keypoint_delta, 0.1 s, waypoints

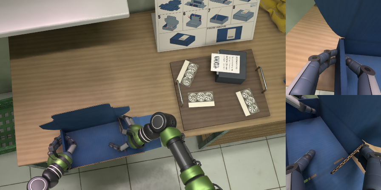R -116 1329 222, -75 60 28, 23 -15 96, 95, tips 0 -56 145, 12 56 146, -12 56 147. L -327 1318 186, -16 60 78, 98 -3 22, 4, tips 0 24 143, 12 3 145, -12 3 143. Base. Camera 1354, 0 96 27, 100 0 0

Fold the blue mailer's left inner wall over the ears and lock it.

R499506498503505509502501499t500500501i500498500m500497500 L503508499494503497502502499t500483494i500514491m500513493 B500500500
